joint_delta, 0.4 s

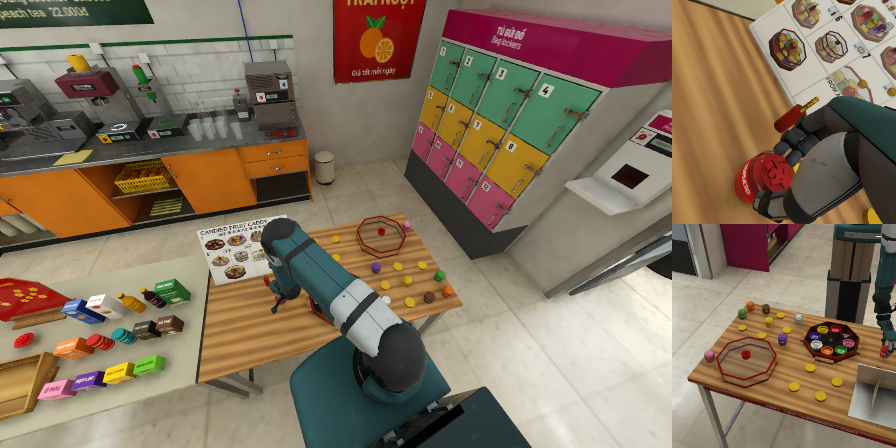R joints -20 77 101 -35 0, 529 186 77, 0 0 -100, 94 34 0, 40, tips 15 19 124, 21 75 125, 4 73 125. Torso joints 935. Base. Head -25 48. Camera 12 140 1066, 61 -28 -74, -42 -91 0

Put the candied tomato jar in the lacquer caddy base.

R555419663416500485t501520496i499485497m500493498
